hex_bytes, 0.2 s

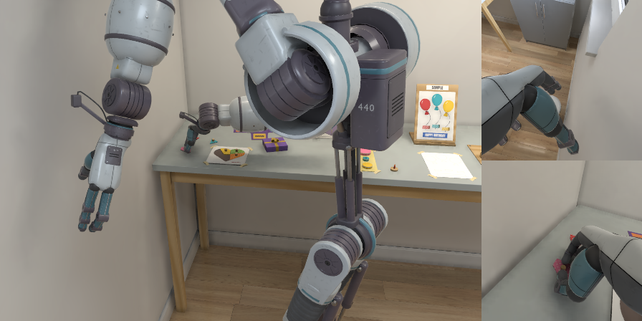R -250 782 1654, -42 91 -2, -3 0 100, 6, tips 24 39 133, 26 77 136, 9 54 92. L -368 515 832, -57 80 21, -27 -42 87, 119, tips 21 14 152, 30 -130 154, 6 -130 154. Base. Camera 788, -1 45 89, 100 2 0

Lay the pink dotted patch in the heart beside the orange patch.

7EA803826800800800F36800800800800800800800800800800800800800800800000800800800800800800800800800800800800
